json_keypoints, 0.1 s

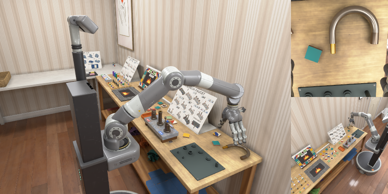R 719 -199 135, 6 -1 -100, -17 -99 0, 152, tips 0 -93 176, 30 91 178, 0 91 178, -30 91 178. Base. Camera -223 -885 822, 43 82 -39, 88 -47 -1
{"arm": {"points": [711.7, -197.5, 254.7, 733.6, -114.0, 134.8, 705.0, -283.9, 135.0], "thumb": [0.0, -93.1, 176.0], "index": [30.3, 90.8, 177.8], "middle": [0.0, 91.1, 178.1], "ring": [-30.3, 91.0, 177.8]}, "base": [0.0, 0.0, 0.000]}

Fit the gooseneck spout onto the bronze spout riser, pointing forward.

{"arm": {"points": [730.3, -222.6, 215.6, 750.8, -138.9, 95.6, 728.4, -309.8, 96.4], "thumb": [0.0, -93.0, 176.1], "index": [30.3, 90.9, 177.8], "middle": [0.0, 91.0, 178.2], "ring": [-30.3, 90.9, 177.8]}, "base": [-0.1, 0.0, 0.000]}
